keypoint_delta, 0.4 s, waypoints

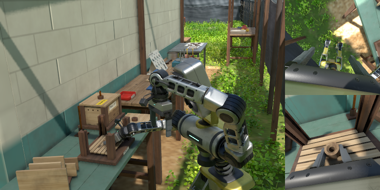R -268 838 1694, -82 50 26, 30 0 95, 42. L 51 487 1080, 0 100 0, -45 0 89, 110. Base. Camera 906, -1 30 95, 100 5 0

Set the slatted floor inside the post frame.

R501505500502500510496500491 L500500500 B500500500
